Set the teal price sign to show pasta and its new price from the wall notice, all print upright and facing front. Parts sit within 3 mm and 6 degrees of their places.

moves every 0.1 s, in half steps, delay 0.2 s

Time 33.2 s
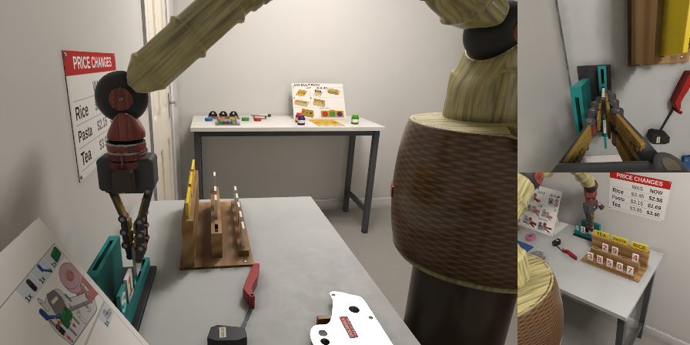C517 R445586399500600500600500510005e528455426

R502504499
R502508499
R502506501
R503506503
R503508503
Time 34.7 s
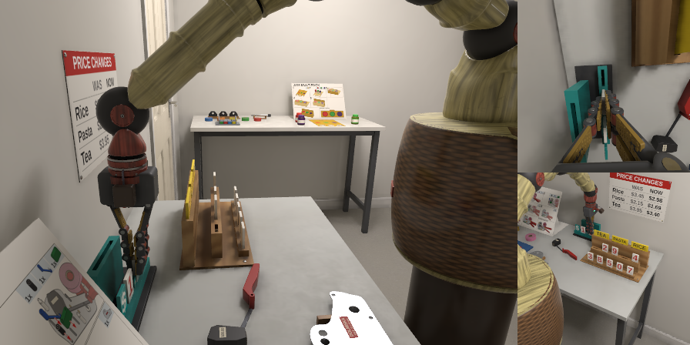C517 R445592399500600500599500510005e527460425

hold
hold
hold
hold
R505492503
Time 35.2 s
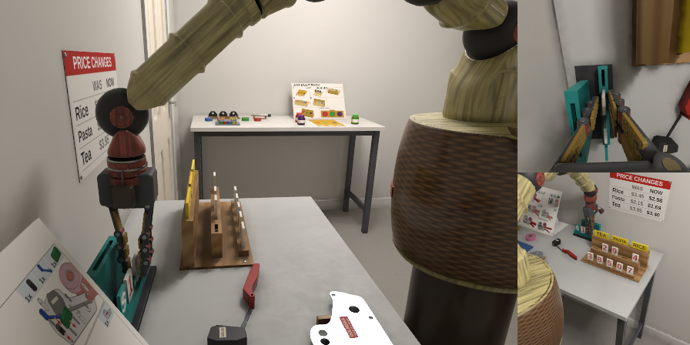C517 R445593399500600500599500510021e527460425

R502480501
R502462501
R503436503
R509418510
R515406529
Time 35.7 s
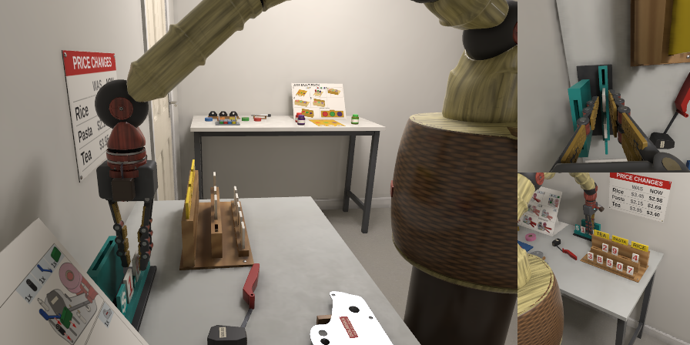C517 R445589399500600500599500510021e527457425

R525406549
R532416572
R538430584499498498500
R544448597
R547460601
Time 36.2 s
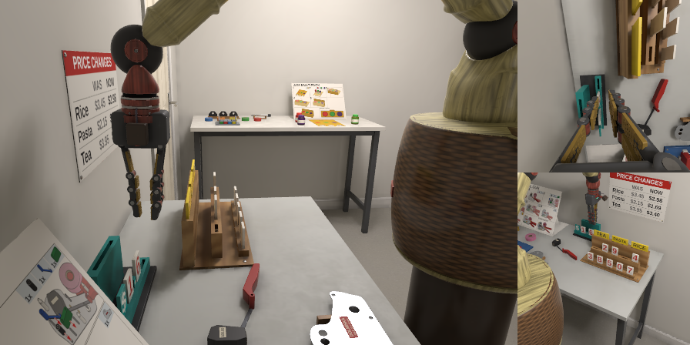C517 R449568408499600500599501510021e534437431

R549472604
R549482606
R550492608
R550500608502498499500
R549512606
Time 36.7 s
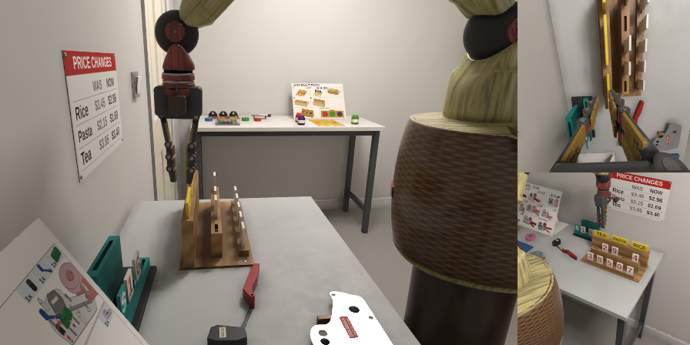C517 R462559436500600499599500511021e542421445

R547522601
R542536590
R533546574
R523560547
R511566524
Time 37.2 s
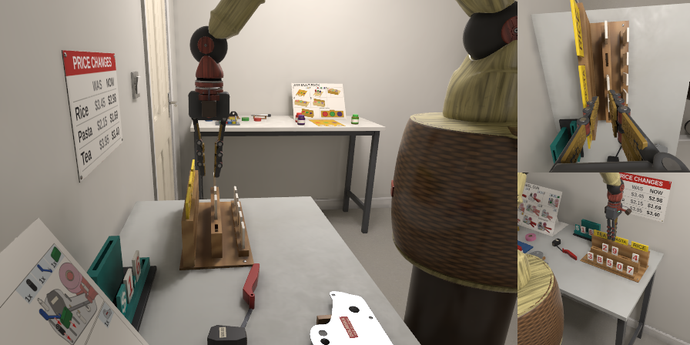C517 R472563459500600499599501512021e546417459

R504560507
R504548501
R504532499
R504518501
R502506501
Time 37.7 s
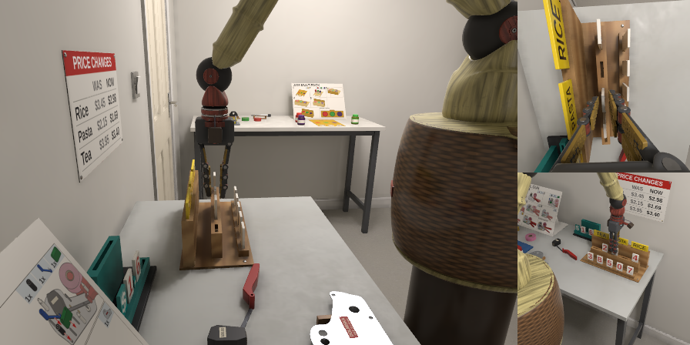C517 R475579466500600500599500512021e540426462

hold
hold
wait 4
R502496499
hold
hold
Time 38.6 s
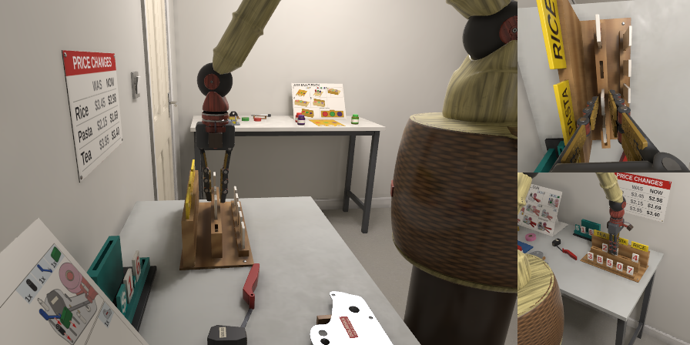C517 R475582466500600500599500512021e539428462

hold
R501498502500498500500
R499498502500498500479
hold
hold
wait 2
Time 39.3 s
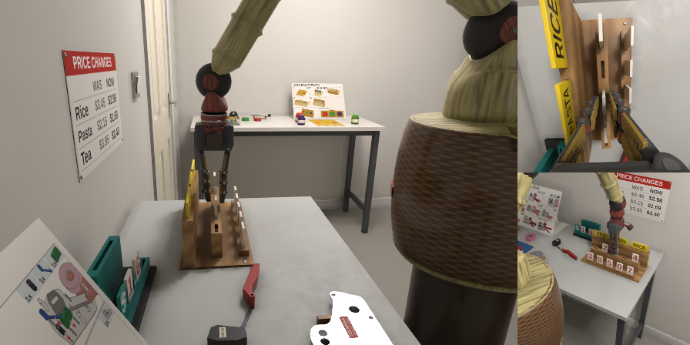C517 R474582465500600500599500513021e539429462

hold
hold
hold
hold
hold
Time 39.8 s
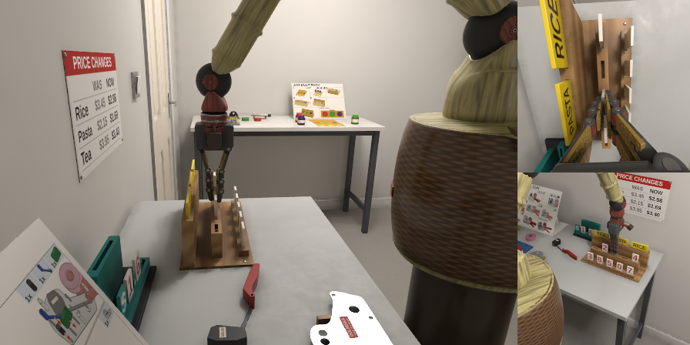C517 R474582465500600500599500513006e539429462

R502492501
R502480501
R502464501
R502442501
R502424499
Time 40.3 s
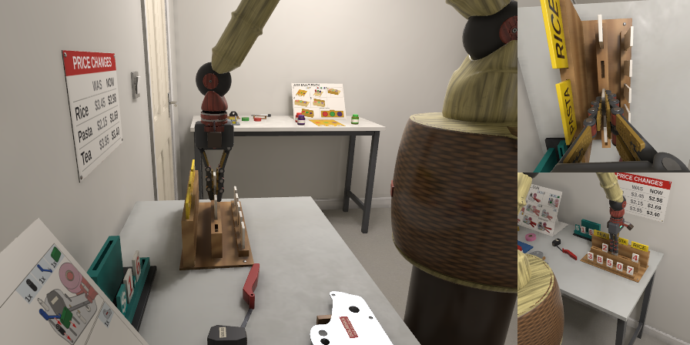C517 R474581465500600500599500513005e539428462

R498414488
R490414474
R476422449
R461436428
R455454413
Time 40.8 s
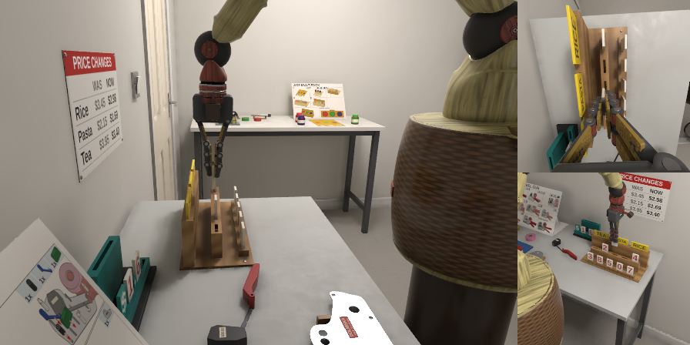C517 R474565464499600500599501513005e546417460

R451470408498502501500
R452486406498502501500
R452494406
R452508406
R453522408499502502500
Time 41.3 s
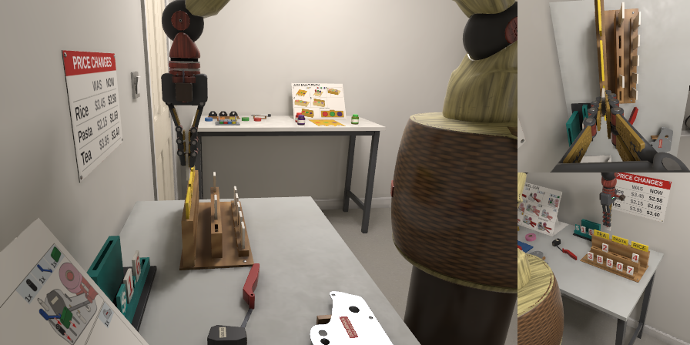C517 R461553441501600501599499512005e544418449

R455540413
R458552419
R467566433
R474576449
R487578471
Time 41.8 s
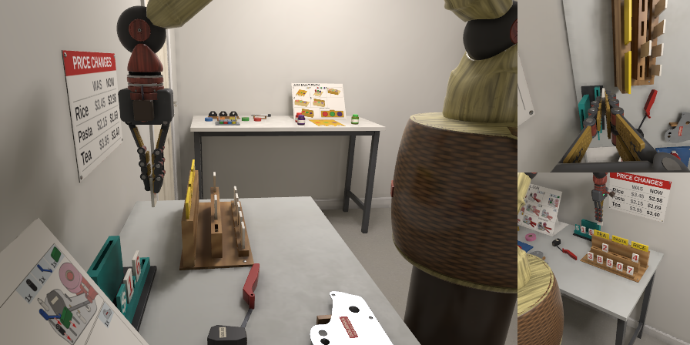C517 R448561418501600501599499511005e534433437

R495572489
R500560500499502502500
R503548503
R503530503
R502516501
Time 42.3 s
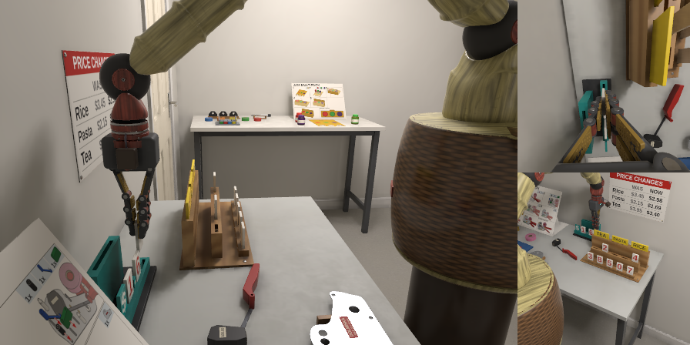C517 R444579410500600501599499511005e528450432

R504506501
hold
hold
hold
hold
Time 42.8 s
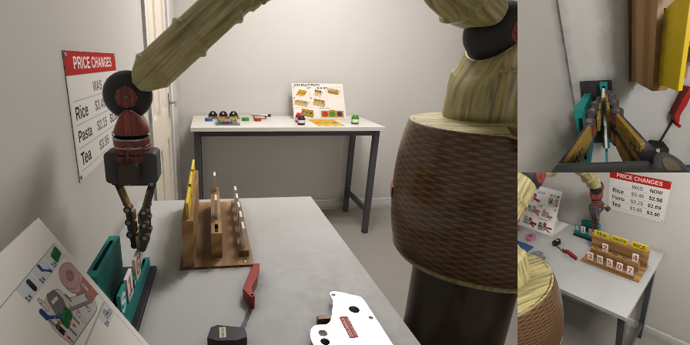C517 R444586410500600500599500510005e527454431

hold
R503496503
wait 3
R503498503
R503502503
R503506503
R503506503
R504508501
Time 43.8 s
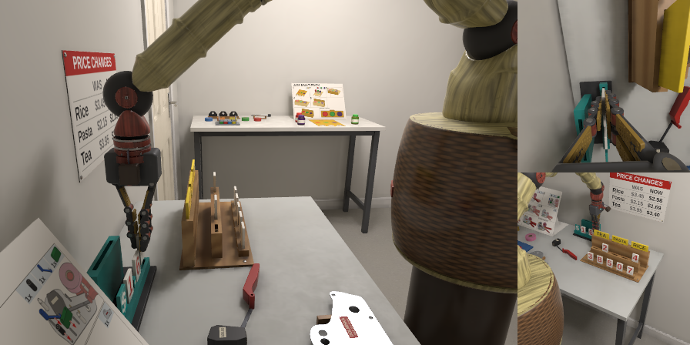C517 R444586410500600500599500510005e527454431

R504510501
R504512501
R502512501
R502510501
R502508501
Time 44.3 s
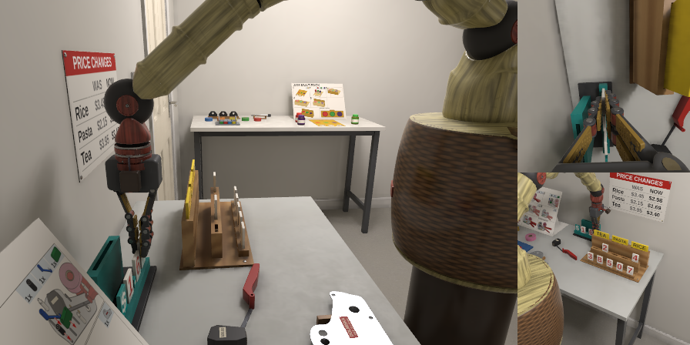C517 R444590410500600500599500510005e526456431

hold
hold
hold
R503496503500500500515
hold
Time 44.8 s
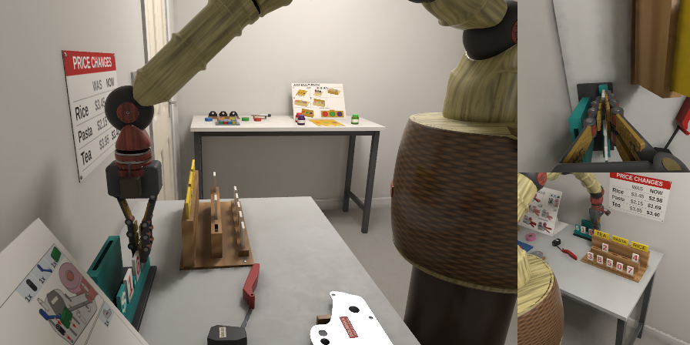C517 R444592410500600500599500510005e526458431

hold
hold
R504496501
hold
R504486501
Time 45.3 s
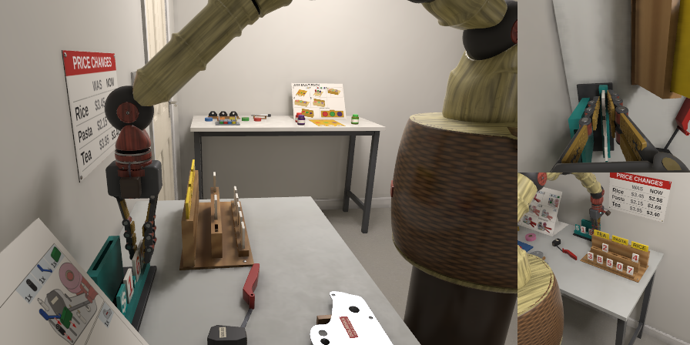C517 R444592411500600500600500510020e526458431

R502472501
R502450501
R503430503
R507414515
R511404530
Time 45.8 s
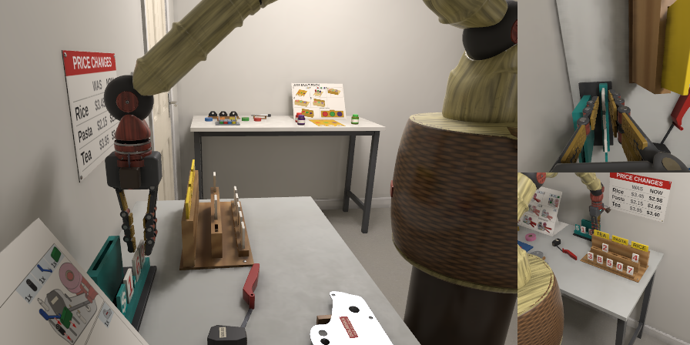C517 R444586410500600500599500510021e527455431

R518404551499498498500
R524412570
R528430585
R529444596
R531460601500498500500
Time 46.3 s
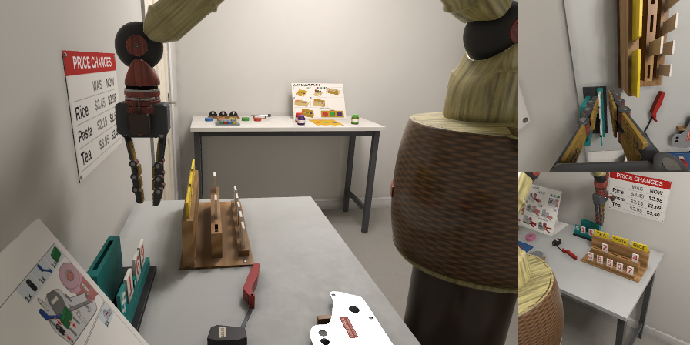C517 R447564422500600500599500511021e533436438

R533472607
R535486608501498498500
R532496605
R531512593
R526522580502498499500
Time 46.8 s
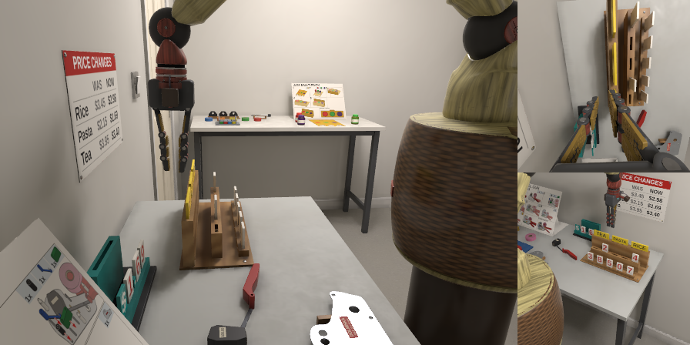C517 R455557448500600499599500512021e540423452

R518534557
R512546532
R506552513
R504548505
R502536501
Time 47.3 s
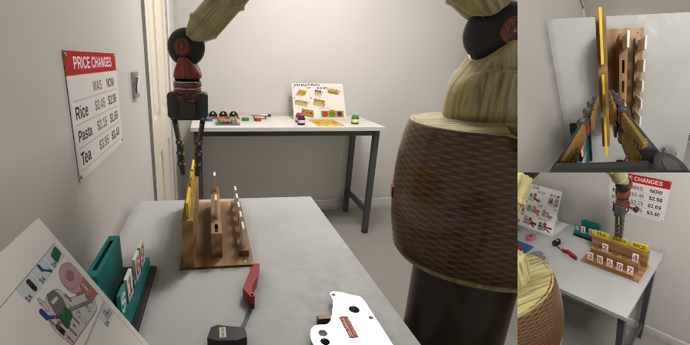C517 R460566463500600500599500513021e539425460

R504524501
R505512503
hold
R502496501
hold
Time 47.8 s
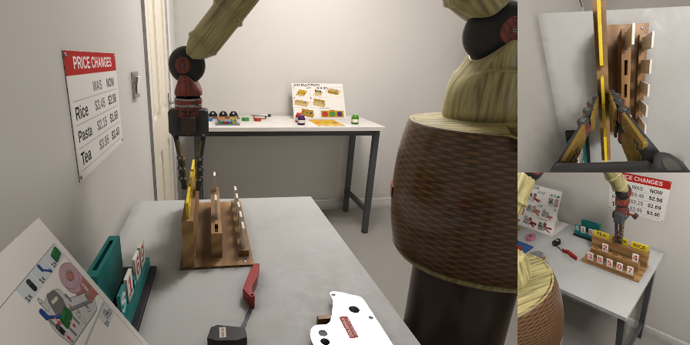C517 R460574463500600500599500513021e536431461

hold
hold
R502496501500500500479
Re486502502
hold
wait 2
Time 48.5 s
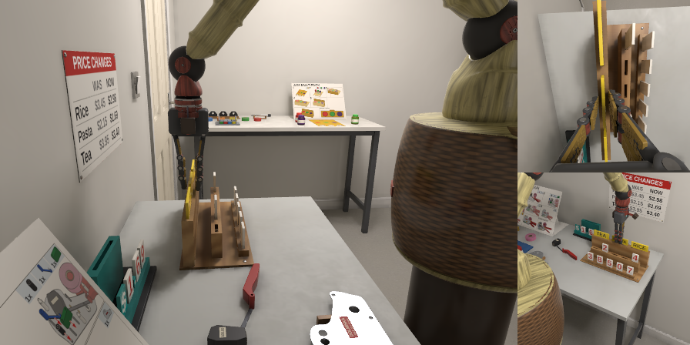C517 R460574463500600500599500513021e536430461

hold
hold
hold
hold
hold
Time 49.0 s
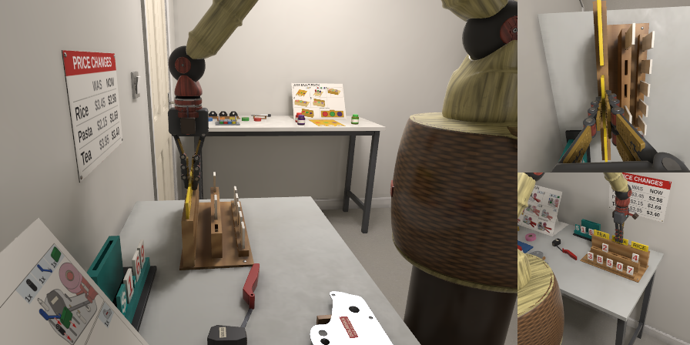C517 R460574463500600500599500513006e536430461

R502494501
R502480501
R502464501
R502442501
R504430499
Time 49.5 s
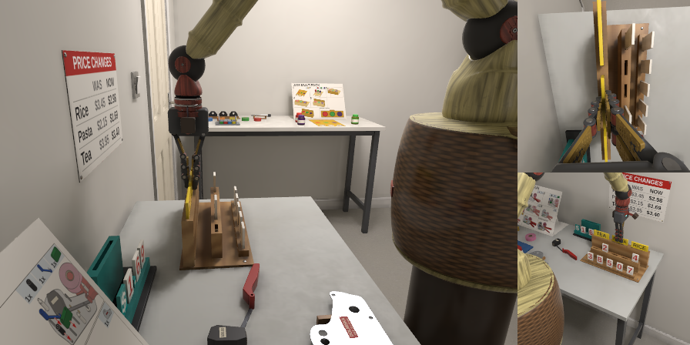C517 R460573463501600500599499513005e536429461

R498426488
R493436471
R483448445
R475458420
R471472404500502500500
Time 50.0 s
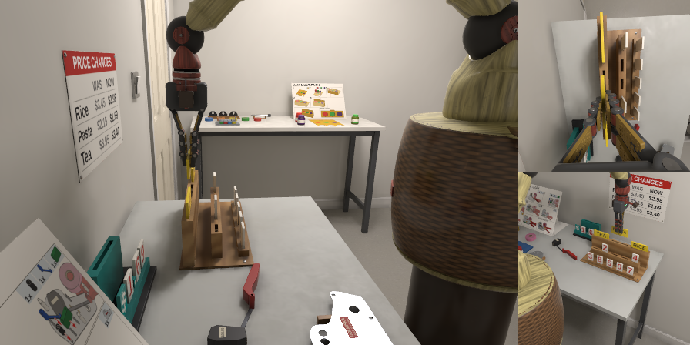C517 R459557461500600500599500513005e541420459

R469482399
R468492397
R467496397
R470506396
R468508397496502501500
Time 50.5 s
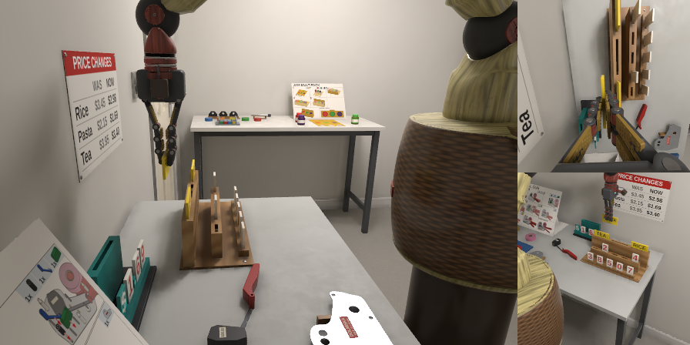C517 R450551437501600501599499512005e538423447

R470516396
R469520399
R471528404
R473532410499502502500
R479540423
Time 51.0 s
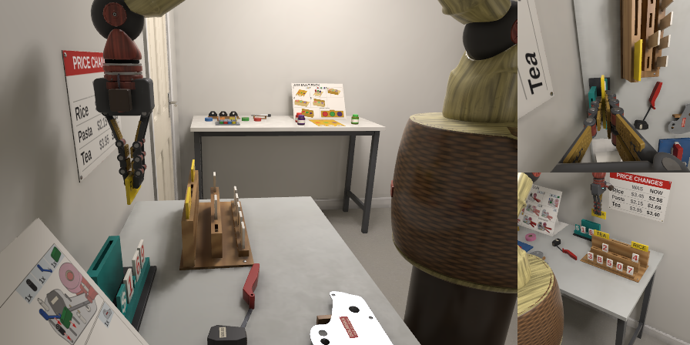C517 R441555410501600500599499511005e532437433

R484542440
R491542463
R496538480
R500526494
R502514499
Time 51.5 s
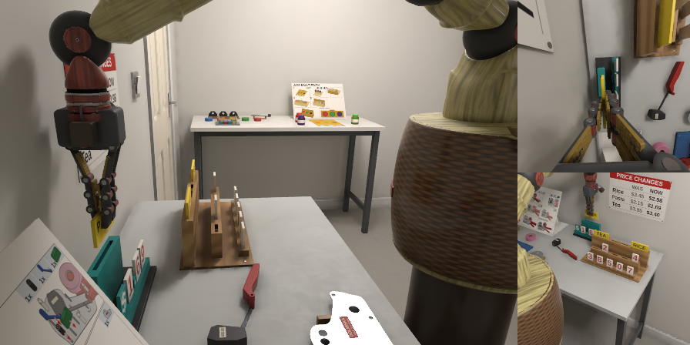C517 R435566391501600501599499510005e527455423

hold
R505500503
hold
hold
R503502503
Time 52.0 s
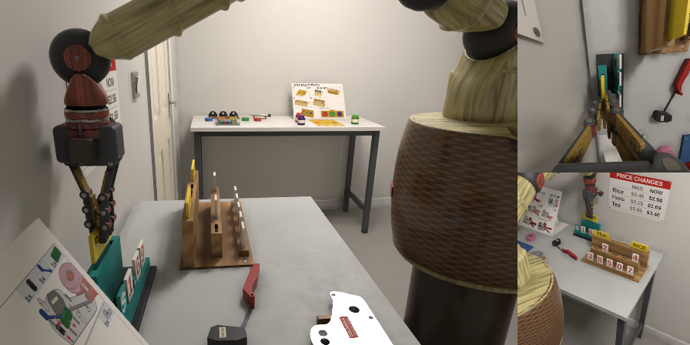C517 R434571390500600500599500510005e527458422

R503508503
R503512503
R503508503
R505508503
R505508503
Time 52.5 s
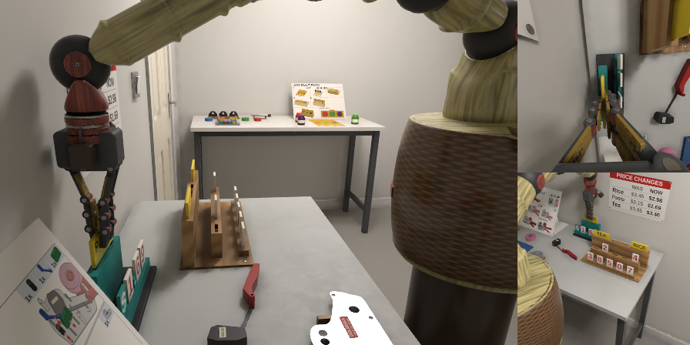C517 R434574390500600500599500510005e526460422

R505512503
R502512501
R502508501
R505504503
R505502503
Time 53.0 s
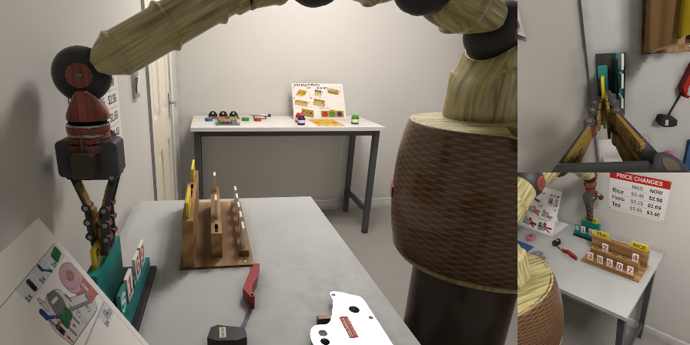C517 R434577390500600500599500510005e526463422

hold
hold
R505502503500500500515
hold
hold
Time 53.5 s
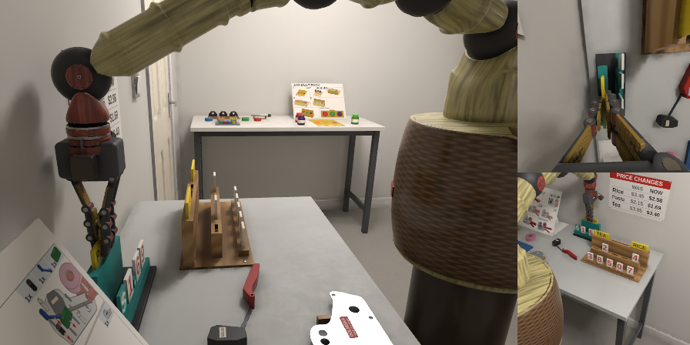C517 R434577390500600500599500510005e526464422

hold
hold
hold
R507484502
R505470503
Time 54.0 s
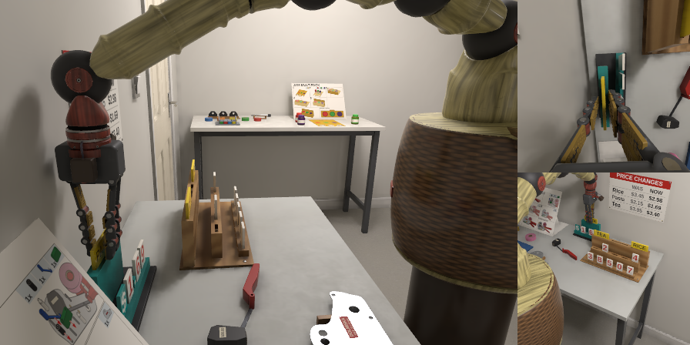C517 R434578390500600500599500510021e525464422

R507450502
R511432503
R530424503500500500540
R559424507500500500540
R585434510500500500540
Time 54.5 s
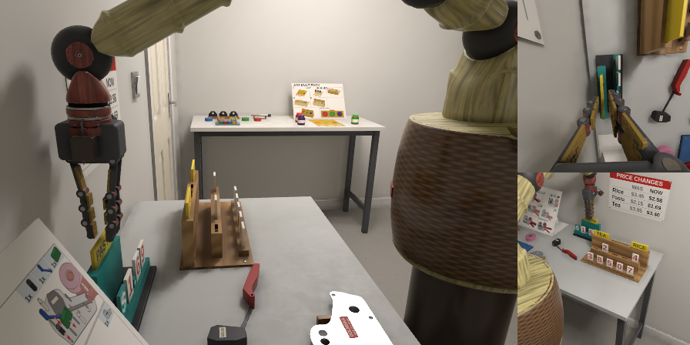C517 R435568390500600500599500510021e527456422

R598446512500500500540
R598462512499500498540
R589476510501500498540
R574484509501500498534
R561490507
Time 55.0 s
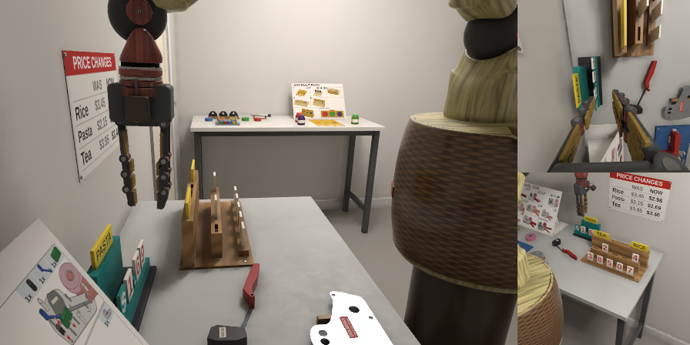C517 R457555392499600500599501510041e540429424

R544490507
R531494505
R518494503499500498500
hold
R505496503
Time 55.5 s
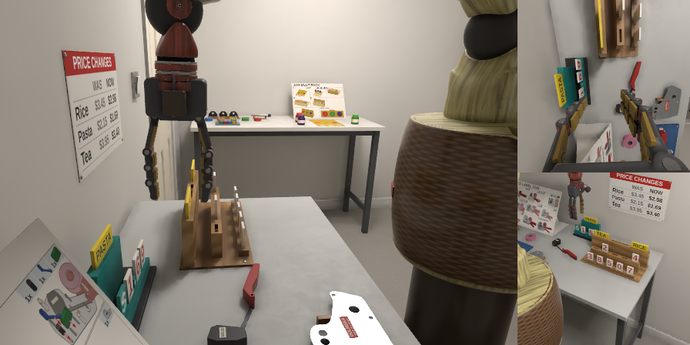C517 R469553394499600500599501510070e548419425

hold
hold
hold
hold
hold
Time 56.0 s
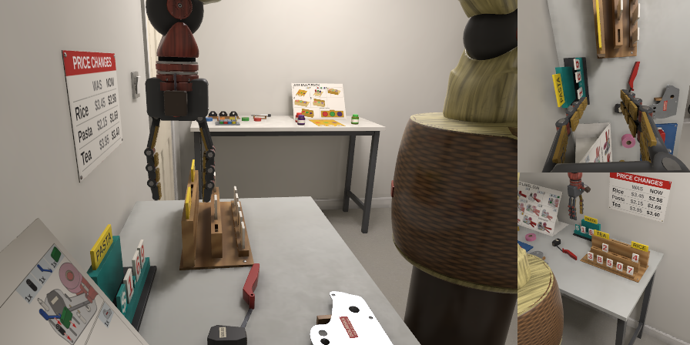C517 R469553394500600500599500511070e548419425

hold
hold
hold
hold
hold
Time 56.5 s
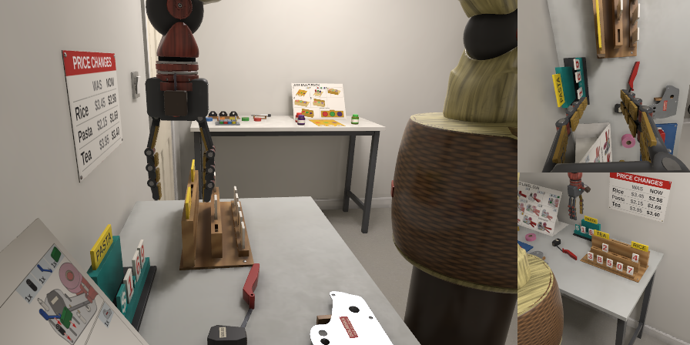C517 R469553394500600500599500511070e548419425

done
